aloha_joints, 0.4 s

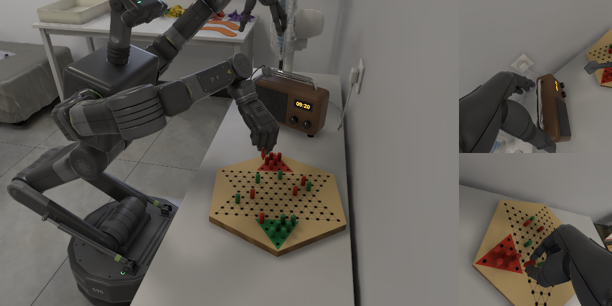R joints 133 26 -101 98 77 -96 102, 589 -113 88, 0 0 -100, 84 -54 0, 1, tips 15 35 124, 16 57 125, 7 45 63, -10 42 56, -22 42 51. L joints 154 33 -85 87 98 -100 55, 512 139 330, 0 0 -100, -100 0 0, 96, tips 15 12 123, 21 -106 124, 4 -106 125, -13 -107 122, -28 -104 102. Torso joints 104. Base. Camera 734 -895 625, -24 78 -57, 96 29 0
[2.688, 0.576, -1.490, 1.516, 1.705, -1.751, 0.959, 1.00, 0.015, 0.012, 0.123, 0.021, -0.106, 0.124, 0.004, -0.106, 0.125, -0.013, -0.107, 0.122, -0.028, -0.104, 0.102, 2.321, 0.449, -1.757, 1.717, 1.337, -1.671, 1.776, 0.01, 0.015, 0.035, 0.124, 0.016, 0.057, 0.125, 0.007, 0.045, 0.063, -0.010, 0.042, 0.056, -0.022, 0.042, 0.051, 0.104, 0.000, 0.000, 0.000]

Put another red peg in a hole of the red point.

[2.690, 0.575, -1.489, 1.514, 1.706, -1.752, 0.958, 1.00, 0.015, 0.012, 0.123, 0.021, -0.106, 0.124, 0.004, -0.106, 0.125, -0.013, -0.107, 0.122, -0.028, -0.104, 0.102, 2.297, 0.447, -1.800, 1.746, 1.311, -1.630, 1.823, 0.00, 0.017, 0.046, 0.121, 0.018, 0.045, 0.121, 0.007, 0.045, 0.063, -0.010, 0.042, 0.056, -0.022, 0.042, 0.050, 0.104, 0.000, 0.000, 0.000]
